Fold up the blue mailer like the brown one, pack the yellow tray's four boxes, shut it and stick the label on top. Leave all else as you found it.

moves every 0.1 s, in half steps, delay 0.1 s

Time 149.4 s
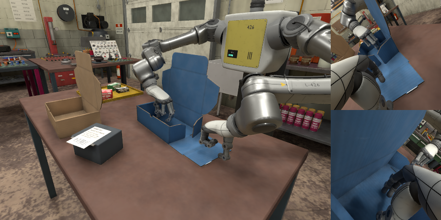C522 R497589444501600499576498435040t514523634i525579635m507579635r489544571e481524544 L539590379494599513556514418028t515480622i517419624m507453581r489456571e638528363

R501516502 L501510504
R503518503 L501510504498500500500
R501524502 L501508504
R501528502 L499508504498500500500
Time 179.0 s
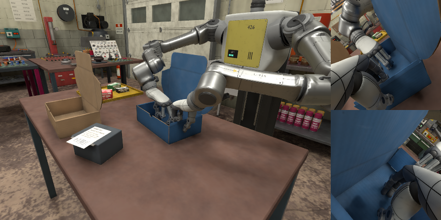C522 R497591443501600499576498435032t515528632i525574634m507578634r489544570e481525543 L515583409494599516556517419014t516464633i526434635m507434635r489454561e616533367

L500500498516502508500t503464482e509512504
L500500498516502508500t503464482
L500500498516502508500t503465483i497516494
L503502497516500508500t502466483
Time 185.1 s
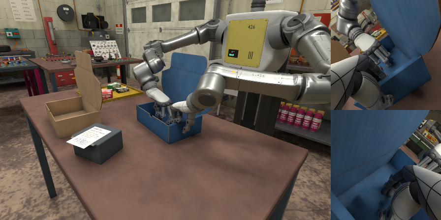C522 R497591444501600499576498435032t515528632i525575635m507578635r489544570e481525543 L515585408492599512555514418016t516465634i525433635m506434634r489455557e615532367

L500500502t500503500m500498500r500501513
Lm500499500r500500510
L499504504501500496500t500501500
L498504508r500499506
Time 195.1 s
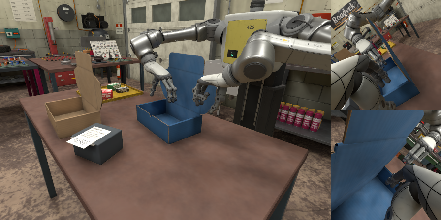C522 R497563444501600499576498435104t509491633i525611635m507613635r489611632e477509546 L534558401485597521559526423040t514477634i526422635m506421635r489457571e641516360

R499500504 B511481496
B518470493
B524460491
B529453489
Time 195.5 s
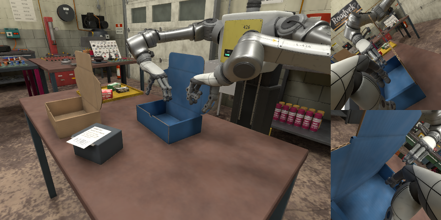C522 R489563449501600499575499434104t509490633i525611635m507613635r489613631e470509551 L526558405485597521558526423040t514477634i526422635m506421635r489457571e631517364

B532447488
B533444487
B533444487
B532446487
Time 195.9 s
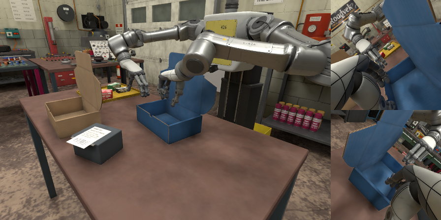C522 R464564466501600499573498432104t509490633i525611635m507613635r489613632e449509568 L499558421486597521555526421040t514477634i526422635m506421635r489457571e604517375

B529450488
B525457490
B521466492
B515476494
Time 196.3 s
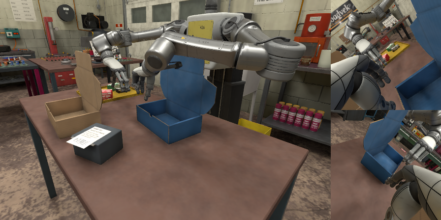C522 R440564483502600499571498429104t509490633i525611635m507613635r489613632e430509585 L474558437487597522552525419040t514477634i526422635m506421635r489457571e578516387

B507487497
hold
hold
hold
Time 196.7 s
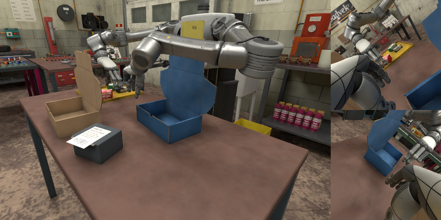C522 R433564489502600499570498428104t509490633i525611635m507613635r489613632e424509591 L467558442487597522551525418040t514477634i526422635m506421635r489457571e570516391

hold
hold
hold
hold
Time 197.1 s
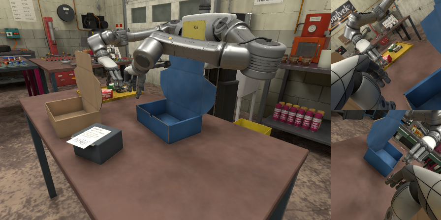C522 R434563488501600499570498428104t509490633i525611635m507613635r489613632e424509591 L467558441487597522551526418040t514477634i526422635m506421635r489457571e570517391

hold
hold
hold
R484496529500506500500 L515500475498496500500
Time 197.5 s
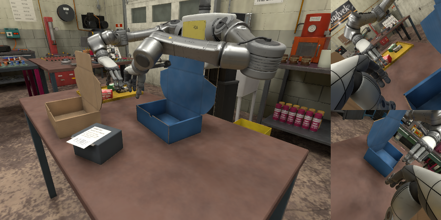C522 R434563488501600499570498428104t509490633i525611635m507613635r489613632e424509591 L467558442487597522551526418040t514477634i526422635m506421635r489457571e570516391

R467492558500512500500 L531502442497490497500
R451486587500516500500 L547502413495484495500
R443484603500518500500 L555504396495482495500
R437486610500520500500e517476597 L559504387495482495500e562462499
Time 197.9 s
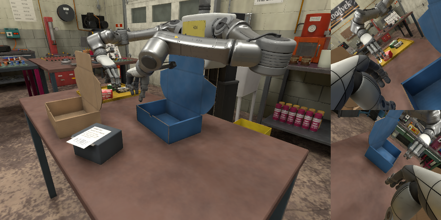C522 R427562498501600499564499423104t509490633i525611635m507613635r489613632e424508602 L473559430487597519557523421040t514477634i526422635m506421635r489457571e578513390

R435486610502522500500 L558504383493482494500e557458502
R433484609502522500500 L558504383493482494500
R435486610502522500500 L558506385493480494500
R435486610502522500500 L560508385494480492500
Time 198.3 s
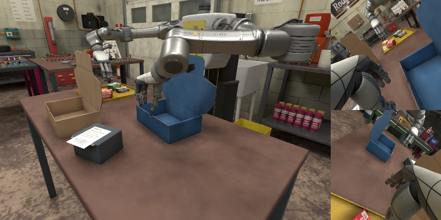C522 R414559521501600499552499414104t509490633i525611635m507613635r489613632e429503623 L485560405488598514568519429040t514477634i526422635m506421635r489457571e591504391

R437486610502520500500 L560506383494482492500
R435486610502520500500e530472559 L560506383493482494500e518480502
R435486610502522500500 L557506387493480494500
R433484609500522500500 L549504403493484494500
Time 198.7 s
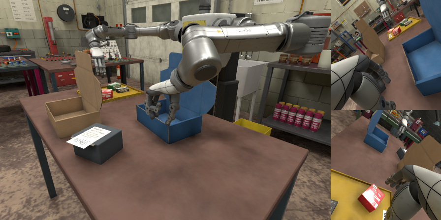C522 R400556544500600499538499408104t509490633i525611635m507613635r489613632e436498638 L497562380490599509578513438040t514477634i526422635m506421635r489457571e598499392

R438486606500520500500 L537502425495488495500
R446488592502518500500 L522502460
R457492572502514500500 L507500487
R478496540502508500500
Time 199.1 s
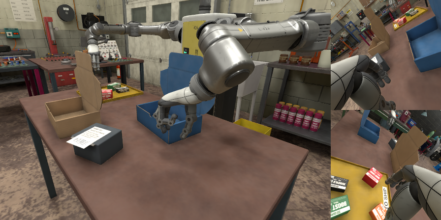C522 R387553565500600499524499403104t509490633i525611635m507613635r489613632e442494647 L505563364493600506583509446040t514477634i526422635m506421635r489457571e599499392

R494498515
Re497492495
hold
hold
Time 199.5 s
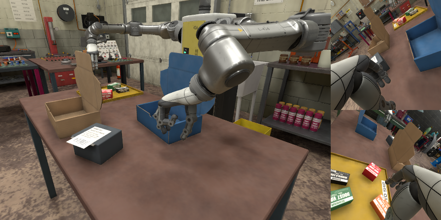C522 R384553570500600500520500402104t509490633i525611635m507613635r489613632e443493649 L505563364493600505583509445040t514477634i526422635m506421635r489457571e599499392

R516508477499500498500t501504501i500499500m500498500r500498500
R533518451499502496500t501507501i500496500m500494500r500495500
R548528425498502493500t501507501i500494500m500491500r500492500
R557534413498502491500i500494499m500494500r500490500
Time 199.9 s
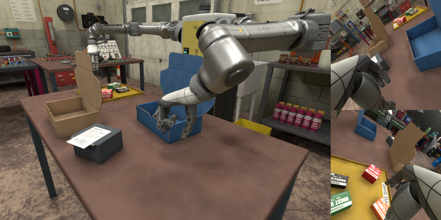C522 R387555565502600500520499402099t509493634i525607637m507611635r489611632e442494648 L505563364493600505583509445040t514477634i526422635m506421635r489457571e599499392

R561538406496502491500t501503499m500495500r500496500
R561536404496502491500t501503500i500500499m500495500r500496500e475528461
R563536407496502491500t501503500i500499500
R560534408496502491500t500503500i500498500m500499500
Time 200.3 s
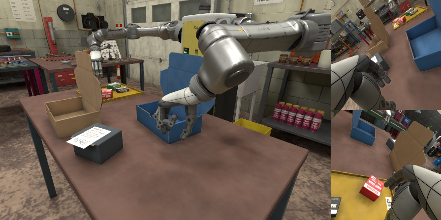C522 R399563546508600498518497402087t510499634i525601636m507602635r489603632e438499641 L505563364493600505583509445040t514477634i526422635m506421635r489457571e599499392

R553530421496500491500t500510501i500493500m500498500
R542524440496500493500t500501500i500499500m499500500
R525512467i500501500
hold
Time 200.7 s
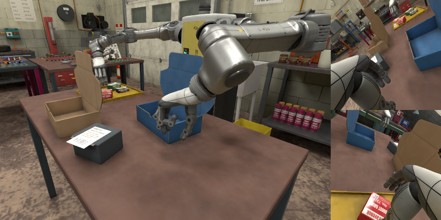C522 R410569529515599496517494402077t511506635i525597636m507600635r489601631e433506633 L505563364493600505583509445040t514477634i526422635m506421635r489457571e599499392

hold
Ri500501500m501500500
hold
R500500502
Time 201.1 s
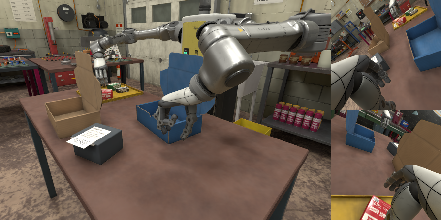C522 R411570527515599495517493402082t511502634i525600636m506600635r489601631e433507632 L505563364493600505583509445040t514477634i526422635m506421635r489457571e599499392

R500510502
R501526502
R501546504e499520489
R499564504
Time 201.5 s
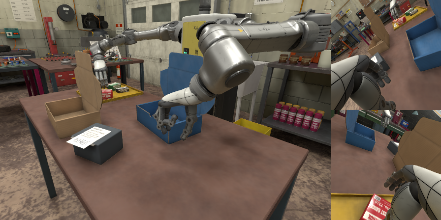C522 R411574527515599495517493402082t511502634i525600636m507600635r489601631e433508632 L505563364493600505583509445040t514477634i526422635m506421635r489457571e599499392

R500566502
R501558502
R501536502
R501516502
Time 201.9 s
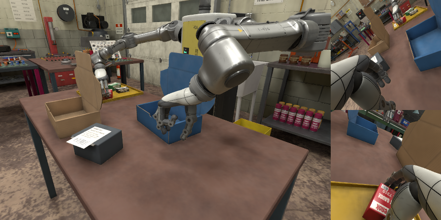C522 R411587527515599496517493402082t511502634i525600636m507600635r489601632e433514630 L505563364493600505583509445040t514477634i526422635m506421635r489457571e599499392

hold
hold
R501498502500502500500
hold
hold
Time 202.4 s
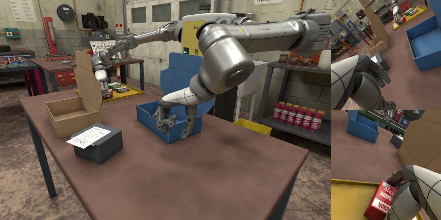C522 R411588527515599495516493402082t511502634i525600636m507600635r489601632e434516629 L505563364493600505583509445040t514477634i526422635m506421635r489457571e599499392

hold
hold
hold
R500496502
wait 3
Rt500503500i500498500m500496500r500497500
Rt501504500i500496500m500495500r500496500
